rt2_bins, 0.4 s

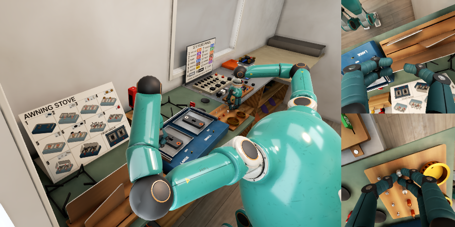R 498 -358 36, 0 0 -100, -99 12 0, 1, tips 0 -9 145, 12 13 147, -12 5 145. L 331 391 224, 0 0 -100, 25 97 0, 20, tips 0 19 129, 12 -18 131, -12 -18 131. Base. Camera -137 725 752, 62 -56 -55, -64 -76 5

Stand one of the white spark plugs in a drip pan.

0 128 128 139 128 128 128 255 128 128 128 128 128 128 128 128 128 128 128 128 128 128 128 214 128 128 128 128 128 128 128 128 128 128 128 128
